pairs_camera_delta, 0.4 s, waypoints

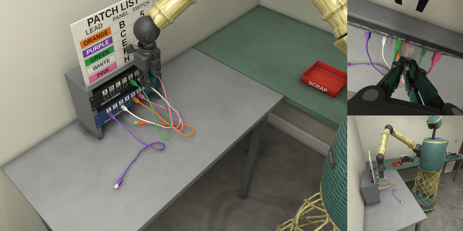R -95 -123 1277, -4 66 75, 69 -52 50, 12. Base. Camera 1029, -2 -70 -72

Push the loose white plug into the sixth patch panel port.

position x=-7 y=-6 z=+6 rotation rx=+0.9 ry=-1.1 rz=+1.1 grip=-6 | base forward=+1 left=+0 turn_left=+0.0
